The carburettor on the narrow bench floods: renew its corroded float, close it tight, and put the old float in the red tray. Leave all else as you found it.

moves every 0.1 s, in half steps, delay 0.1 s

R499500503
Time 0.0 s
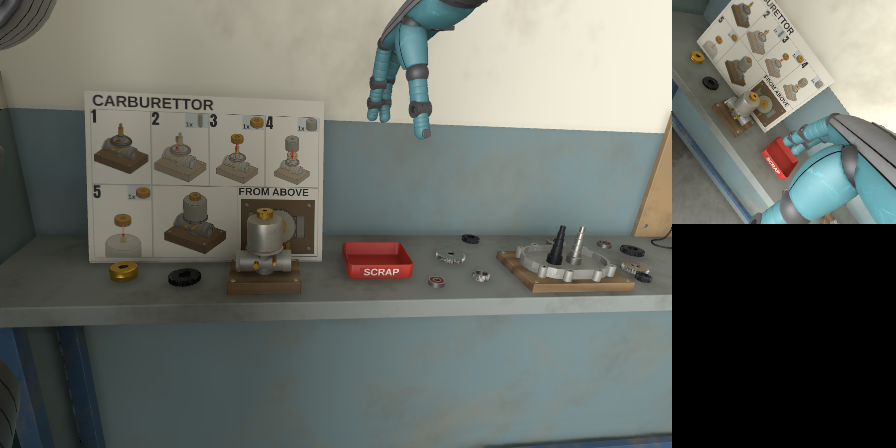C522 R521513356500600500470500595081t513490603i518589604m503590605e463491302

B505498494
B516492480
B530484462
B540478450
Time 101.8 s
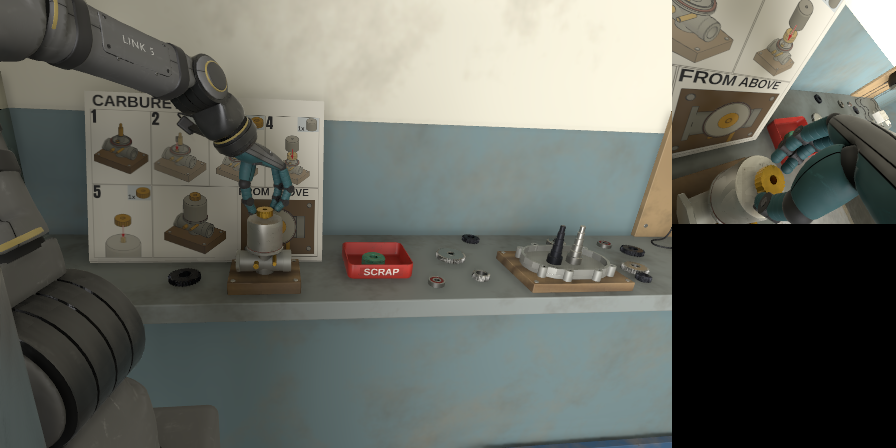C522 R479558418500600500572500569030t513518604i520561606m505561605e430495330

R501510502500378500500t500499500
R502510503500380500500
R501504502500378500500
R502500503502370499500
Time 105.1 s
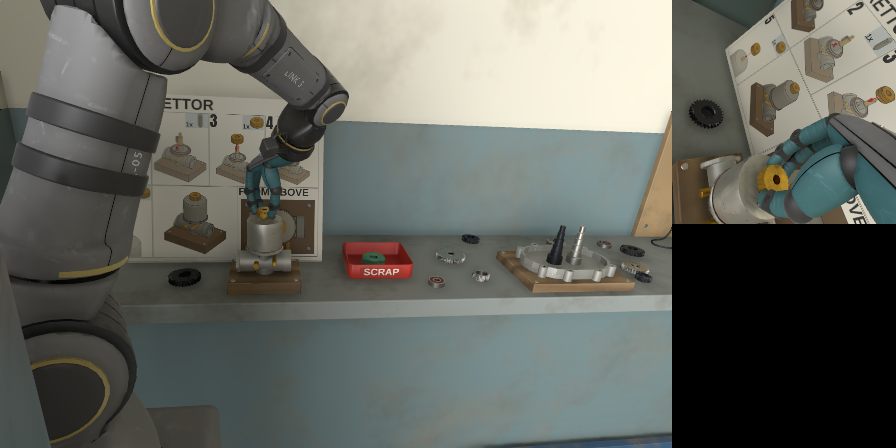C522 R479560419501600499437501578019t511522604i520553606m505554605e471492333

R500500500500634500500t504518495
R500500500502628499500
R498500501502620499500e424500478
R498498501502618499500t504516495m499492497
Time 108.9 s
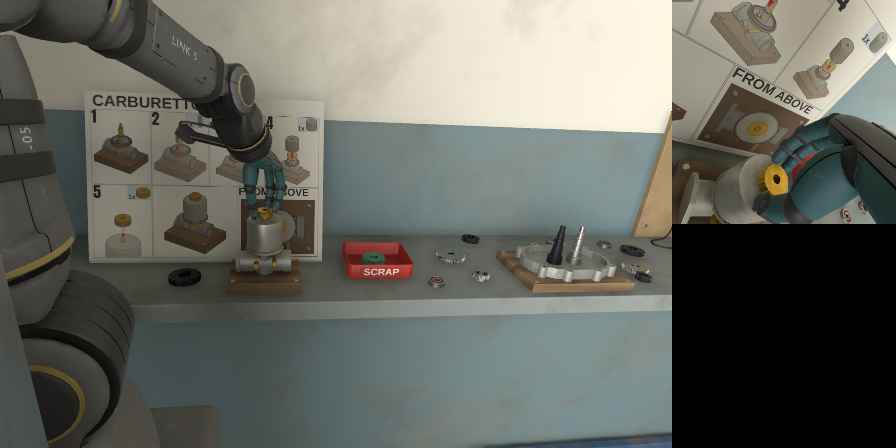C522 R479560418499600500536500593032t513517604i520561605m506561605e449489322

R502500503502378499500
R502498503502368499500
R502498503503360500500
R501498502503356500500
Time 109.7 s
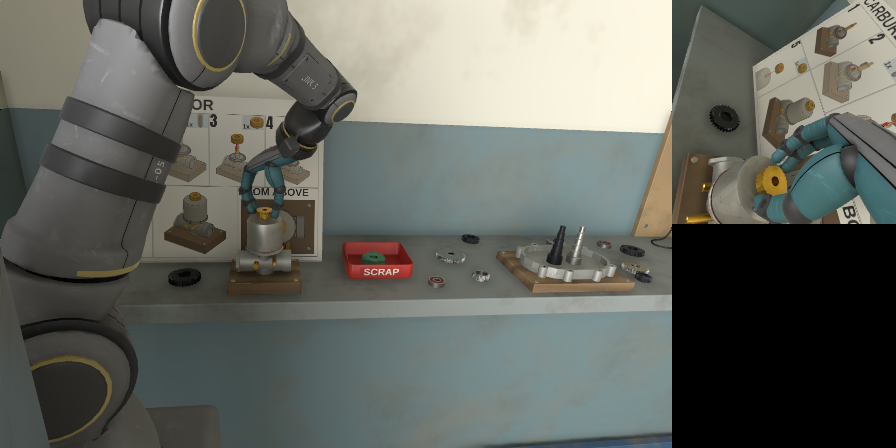C522 R479560419500600500414500552032t513517604i520561605m506561605e478496339

R503500500500356500500
R502500499498362501500
R500500500498400501500
R500500500497444500500
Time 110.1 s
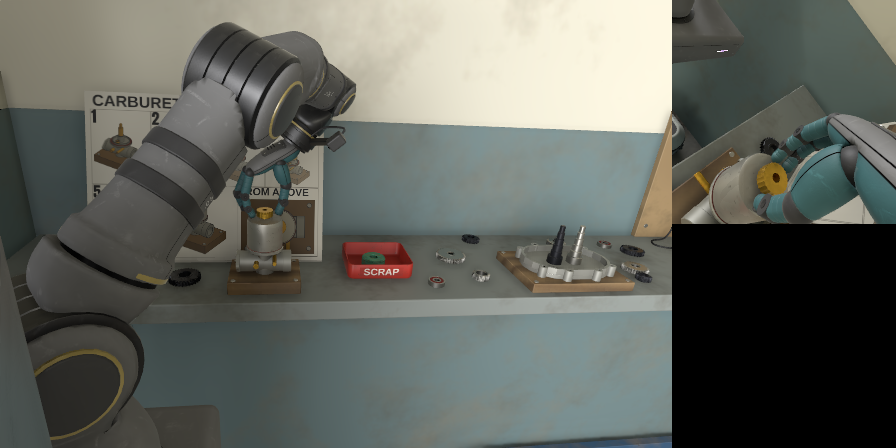C522 R479560419500600501407500462032t513517604i520561605m506561605e485509355

hold
hold
hold
hold
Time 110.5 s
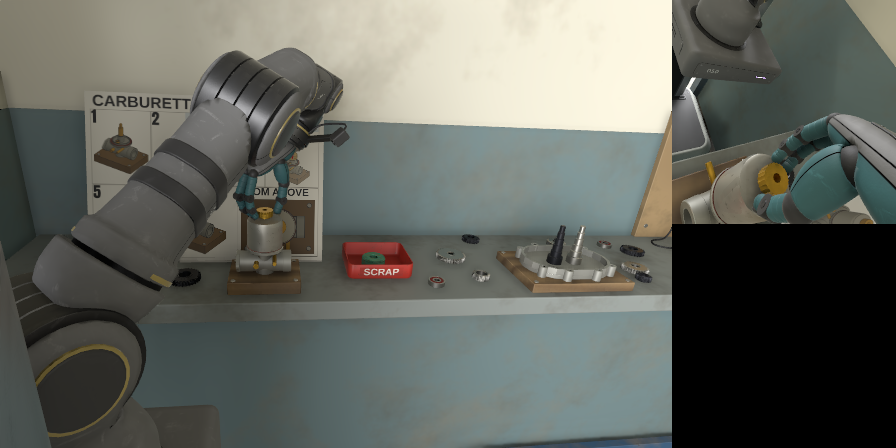C522 R479560419500600500419500441032t513517604i520561605m506561605e484513360

R500500500500502500500t500505500i500495500m500495500
R500500500500504500500t500510500i500490500m500490500
R500500500500508500500t500511500i500489500m500489500
R498500501500512500500t500502500i500499500m500500499
R500500500500526500500t501508497i499498498m499499498
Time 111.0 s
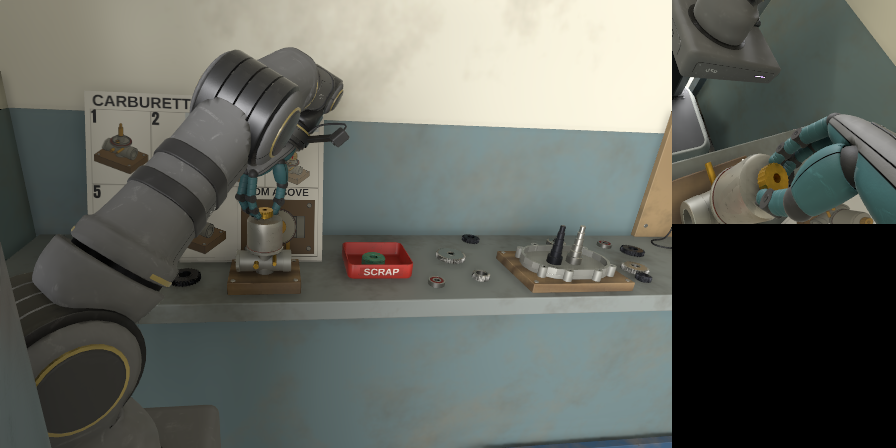C522 R479560419500600500418500442021t513522605i520555606m506555606e484513360

R500502500500544500500t501515495i498495497m499496497
R500500500502576499500t502517495i499493498m500494498
R497498500502608499500t502517495i499491498m500492498
R497498500500630500500m500493498
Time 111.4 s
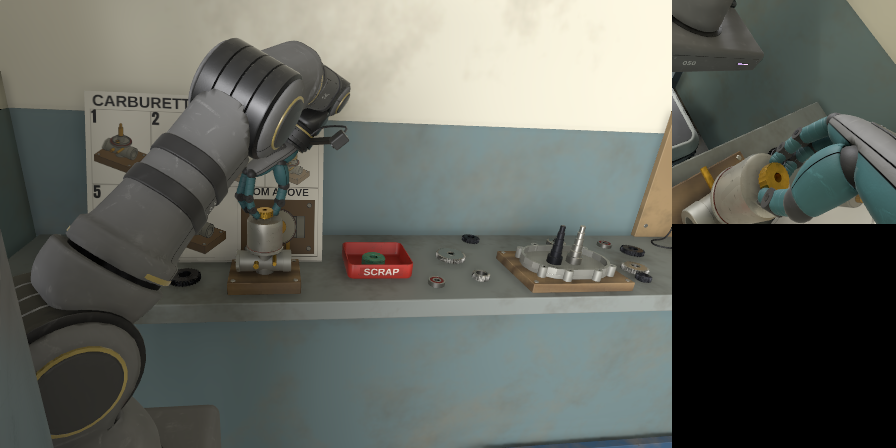C522 R480561419500600500408500462020t513523604i520556605m505555604e485510356

R497498500501642502500
R498500501501644502500
R498500501500644500500
R498500501500644500500
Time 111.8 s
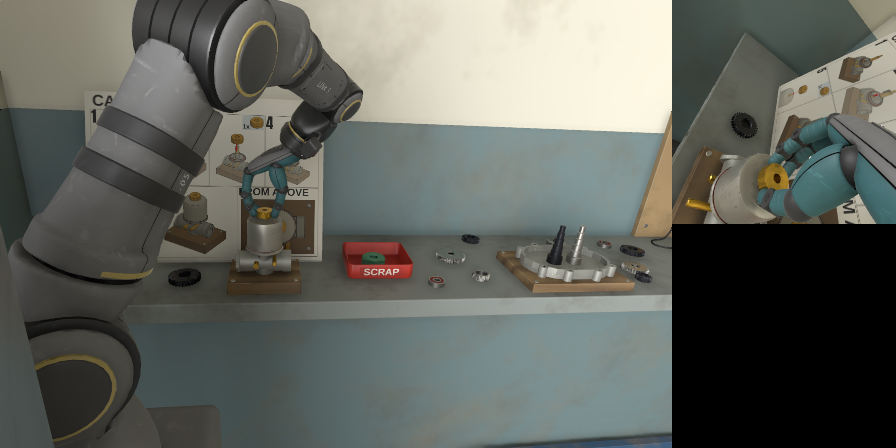C522 R479560419500600500407500536019t512523604i520554605m505554605e479497340

R498500501500644500500
R498500501500640500500
R498500501502634499500
R498498501502628499500e418494460
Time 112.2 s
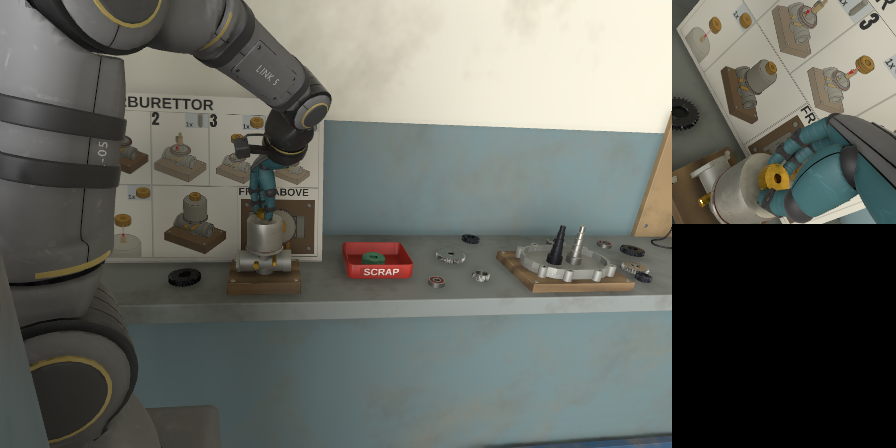C522 R479561419500600499463501593019t512523604i520554605m505555605e462490328

R498498501502622499500e421500477
R498498501502620499500
R498498504500622497500e402516524
R500496503500626497500t504516495
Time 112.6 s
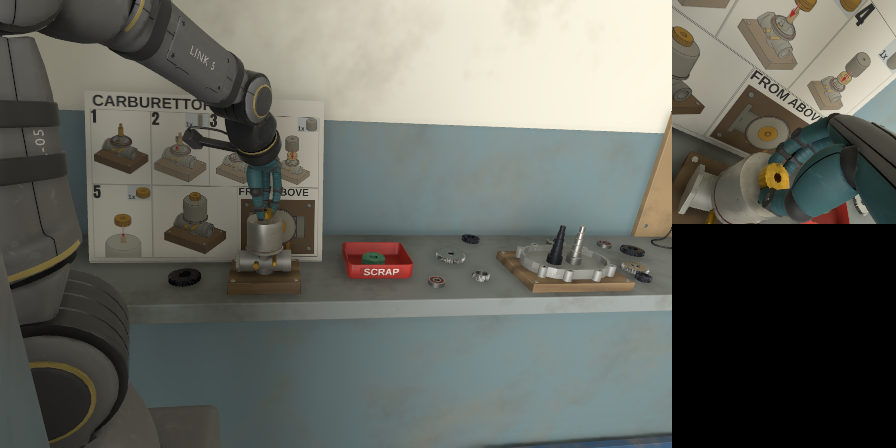C522 R479560418499600500534501594019t512524604i521555605m505556605e449489323

R500498503499634498500
R500500503499640498500
R500500503499642498500
R500500503499644498500
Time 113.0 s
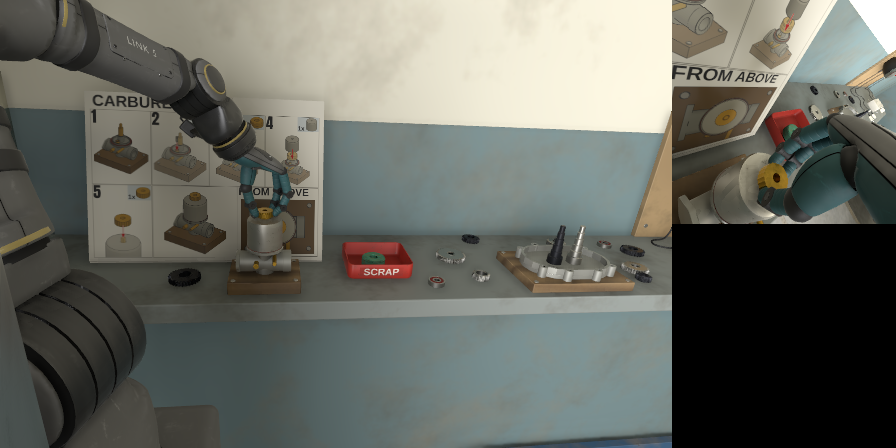C522 R479560418499600500588500547020t513523604i521555605m505556605e429496333

R500500503499644498500
R498500501500644500500
R498500501500644500500
R498498501498632501500e567564607
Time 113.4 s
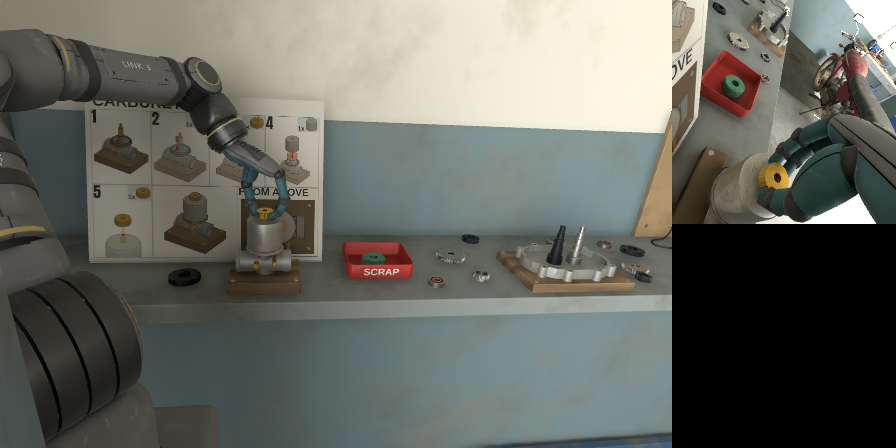C522 R479561419500600501594500467019t513523604i521555605m505555605e420512353

R498498501498592501500
R498498501498548501500
hold
hold
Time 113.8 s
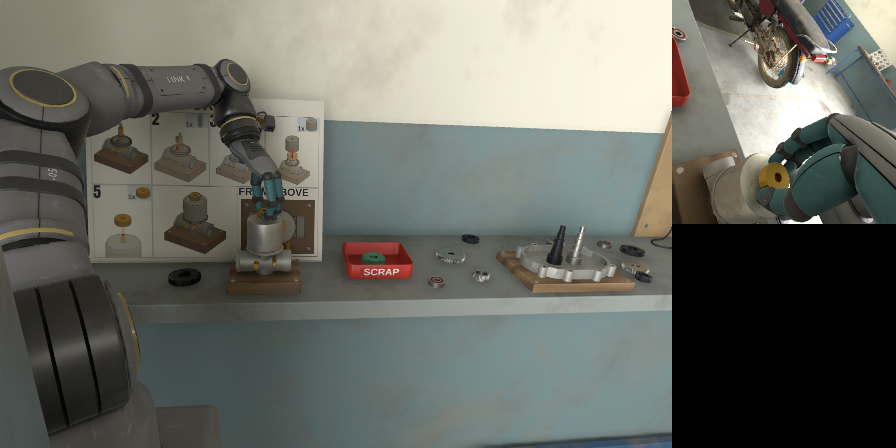C522 R479561419501600500559500419019t513524604i521555605m505555605e429520367

hold
R498496501
Rt502508498i499496499m500497499
R498494501501496502500t500499500i500501500m500500501
R498494501500478500500m500501500
R498494501500454500500t500498500i500501500m500502500
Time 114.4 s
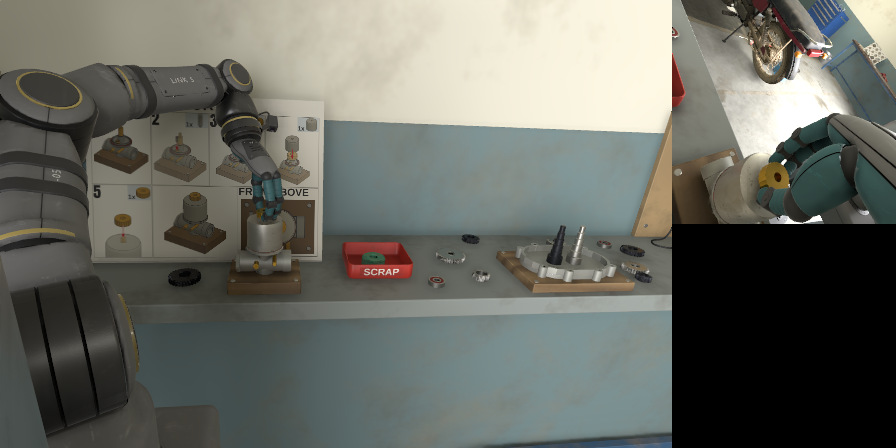C522 R479561419501600500558500418021t513523604i521556605m505556605e430521368

R500496500500422500500t500498500i500502500m500502499
R500496500500396500500t500497500i500503500m500503500e454440413
R500498500500378500500t500497500i500503500m500503500
R500498500500372500500
